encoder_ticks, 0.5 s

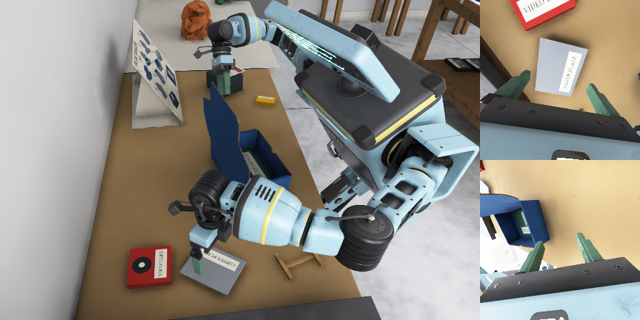R joints 120 101 -72 121 125 -83 23, 361 -399 145, 13 52 -84, 1 -85 -53, 64. L joints 130 29 -92 76 96 -92 -3, 613 185 81, -1 -1 -100, -76 -65 1, 110. Torso joints 307. Base. Camera 781 694 841, -31 -69 -66, -92 39 3
3418,3201,1223,3420,3469,1101,2313,64,3527,2383,999,2914,3140,998,2015,110,307,0,0,2048

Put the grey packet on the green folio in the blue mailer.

3418,3201,1223,3420,3468,1101,2313,64,3464,2387,996,2847,3194,1028,1951,110,307,0,0,2048
